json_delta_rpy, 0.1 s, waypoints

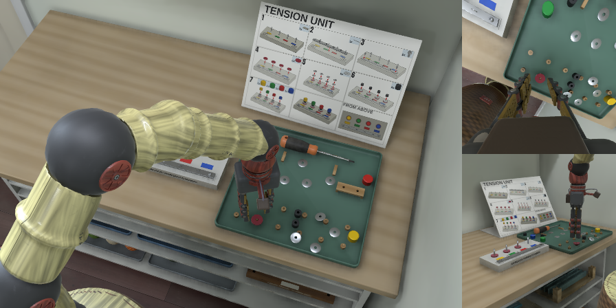R 521 -79 71, 0 0 -100, 72 -69 0, 39. Camera 35 -401 1153, 44 35 -83, 60 -80 -3

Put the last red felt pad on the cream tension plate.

{"arm": {"position": {"x": 0.0, "y": -4.3, "z": -9.9}, "rotation": {"roll": -0.5, "pitch": -0.1, "yaw": 0.8}}}
